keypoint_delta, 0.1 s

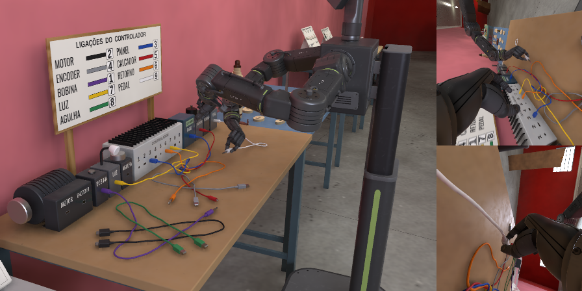R 56 588 1650, -46 70 -54, 75 -2 -66, 2, tips 12 29 105, 14 51 106, 6 37 55, -8 34 49, -18 34 45. L -50 410 1444, -51 82 26, -46 0 -89, 18, tips 12 -18 104, 13 -60 106, 6 -37 62, -8 -34 55, -18 -33 50. Base. Camera 652, 1 33 94, 100 -2 0

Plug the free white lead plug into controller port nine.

R499491499502500499494501504t501509497i501491497m500500501r500500500l500500500 L500500500502500504498500496t500500500i500500500m500500500r500500499l500500500 B500500500
